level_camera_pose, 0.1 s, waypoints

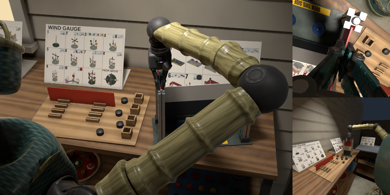R 25 774 1093, -1 100 -1, -100 -1 -6, 2. Base. Camera 1040, -2 61 80, 100 3 0
R506694523499600499400499494002 B500500500

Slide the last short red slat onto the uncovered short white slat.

R506693523500600500400500494012 B501500500
